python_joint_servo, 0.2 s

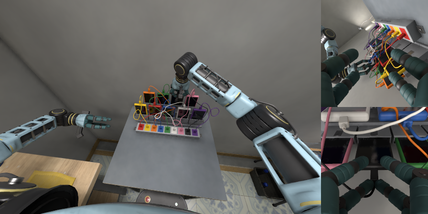R joints 75 11 -65 73 52 -93 -38, 604 -31 225, 35 1 -94, -1 100 0, 14, tips 18 -15 131, 19 15 131, -19 8 128, -19 -8 129. L joints 10 75 -34 78 160 -82 -152, 402 332 151, 11 -97 -21, 58 24 -78, 42, tips 19 29 131, 19 -29 131, -19 -30 131, -19 29 131. Torso joints 746. Base. Camera 128 13 625, 66 8 -74, 13 -99 0
right.servo_j([1.312, 0.189, -1.129, 1.266, 0.907, -1.629, -0.664])
right.gripper.move(0.014)
right.move_thumb(0.018, -0.015, 0.131)
right.move_index(0.019, 0.015, 0.131)
right.move_middle(-0.019, 0.008, 0.128)
right.move_ring(-0.019, -0.008, 0.129)
left.servo_j([0.181, 1.312, -0.601, 1.354, 2.784, -1.439, -2.652])
left.gripper.move(0.042)
left.move_thumb(0.019, 0.029, 0.131)
left.move_index(0.019, -0.029, 0.131)
left.move_middle(-0.019, -0.030, 0.131)
left.move_ring(-0.019, 0.029, 0.131)
torso.move(0.746)
base.move(0.000, 0.000, 0.000)

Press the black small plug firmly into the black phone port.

right.servo_j([1.314, 0.191, -1.127, 1.269, 0.910, -1.635, -0.665])
right.gripper.move(0.020)
right.move_thumb(0.018, -0.018, 0.131)
right.move_index(0.019, 0.018, 0.131)
right.move_middle(-0.019, 0.021, 0.131)
right.move_ring(-0.019, -0.020, 0.132)
left.servo_j([0.185, 1.311, -0.601, 1.354, 2.782, -1.439, -2.647])
left.gripper.move(0.043)
left.move_index(0.019, -0.030, 0.131)
left.move_ring(-0.019, 0.030, 0.131)
